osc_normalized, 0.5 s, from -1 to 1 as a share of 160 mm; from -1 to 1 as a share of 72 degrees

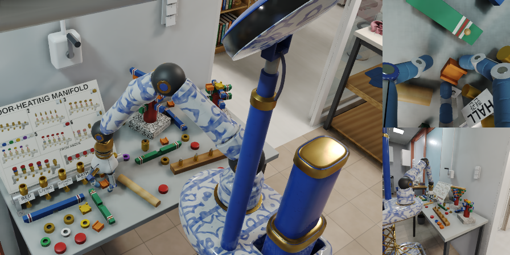R 445 275 760, -1 0 -100, 100 -1 -1, 41, tips 0 -29 146, 24 14 146, -25 14 147. Base. Camera -528 791 1964, 56 -52 -64, -62 -78 9

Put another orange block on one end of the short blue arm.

[0.001, 0.003, -0.025, 0.000, 0.000, 0.000, 0.59, 0.000, 0.044, 0.001, -0.017, -0.007, 0.000, 0.019, -0.007, 0.000, 0.000, 0.000, 0.000]
